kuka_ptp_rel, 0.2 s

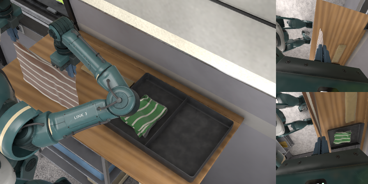R joints 115 45 -77 121 119 -105 -7, 322 -150 307, 4 0 -100, 100 -1 4, 2. L joints 120 45 -83 121 121 -101 -9, 320 148 309, 4 0 -100, 100 0 4, 2. Torso joints 379. Base. Camera -246 -869 1290, 50 38 -78, 60 -80 0

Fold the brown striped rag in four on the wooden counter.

R: GRIP(0.0)
L: GRIP(0.0)
